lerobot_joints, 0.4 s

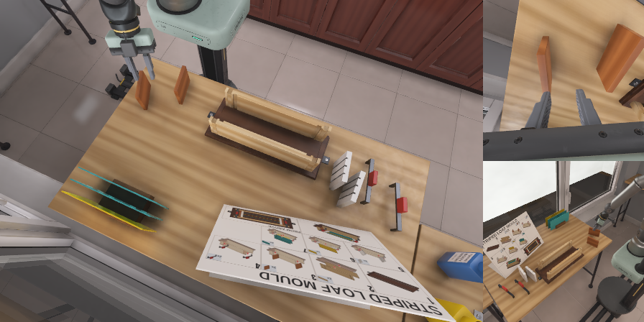R joints 45 11 57 143 -16 12 -3, 397 84 114, 30 17 -94, -48 88 0, 36. Torso joints 543. Base. Camera 720 532 701, -31 -12 -94, -40 92 1
{"j1.pos": 44.6, "j2.pos": 11.3, "j3.pos": 57.0, "j4.pos": 143.4, "j5.pos": -16.1, "j6.pos": 11.5, "j7.pos": -3.3, "grip.pos": 32, "t1.pos": 542.5, "forward.pos": 0.0, "left.pos": 0.0, "turn_left.pos": 0.0}

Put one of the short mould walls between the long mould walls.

{"j1.pos": 50.1, "j2.pos": 10.5, "j3.pos": 57.1, "j4.pos": 144.3, "j5.pos": -13.9, "j6.pos": 12.3, "j7.pos": -5.3, "grip.pos": 32, "t1.pos": 542.5, "forward.pos": 0.0, "left.pos": 0.2, "turn_left.pos": 0.0}
